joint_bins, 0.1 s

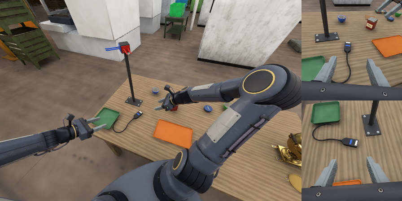R joints 48 14 26 120 39 28 75, 451 -257 209, 52 48 -71, 69 -73 1, 58. L joints 20 25 8 120 68 44 42, 450 104 226, 35 -82 -45, -91 -41 3, 58. Torso joints 511. Base. Camera 45 -31 764, 62 -26 -74, -39 -92 0

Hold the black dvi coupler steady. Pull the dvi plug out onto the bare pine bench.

113 140 121 113 109 134 139 134 122 135 131 125 134 119 127 135 128 128 128 128
